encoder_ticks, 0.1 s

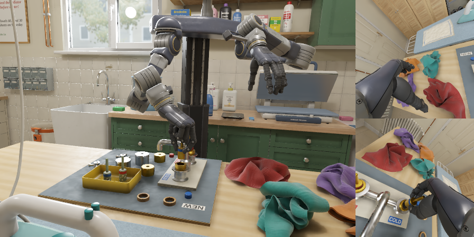R joints 51 38 -46 78 57 -83 -54, 527 -270 124, 0 0 -100, 62 78 0, 15, tips 15 31 124, 24 62 125, 6 61 125, -10 43 56, -22 42 51. L joints 10 82 -73 87 45 -93 68, 546 -17 310, 0 0 -100, -100 0 0, 96, tips 15 12 123, 21 -106 124, 4 -106 125, -13 -107 122, -28 -104 102. Torso joints 721. Base. Camera 1223 -491 352, -94 28 -18, 28 96 3
2626,2482,1529,2939,2697,1103,1438,15,15,31,124,24,62,125,6,61,125,-10,43,56,-22,42,51,2163,2978,1214,3033,2560,984,2818,96,15,12,123,21,-106,124,4,-106,125,-13,-107,122,-28,-104,102,721,0,0,2048

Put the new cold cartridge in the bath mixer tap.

2626,2468,1527,2918,2690,1123,1416,0,17,56,115,22,50,121,6,49,120,-10,43,56,-21,41,51,2163,2978,1214,3033,2560,985,2818,96,15,12,123,21,-106,124,4,-106,125,-13,-107,122,-28,-104,102,721,0,0,2048
